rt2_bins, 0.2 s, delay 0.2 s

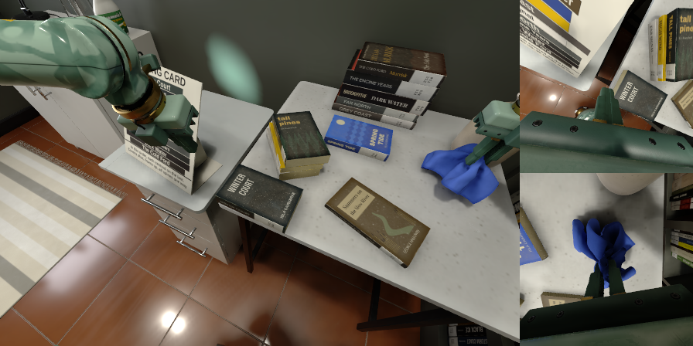R 597 -407 847, 1 0 -100, -30 -95 0, 9. L 511 198 884, 29 -20 -94, -5 -98 19, 0. Base. Head 9 52. Camera 224 11 1190, 61 9 -78, 15 -99 0

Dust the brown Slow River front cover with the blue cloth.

0 119 152 128 128 128 128 244 128 128 128 128 128 128 255 128 128 128 128 128
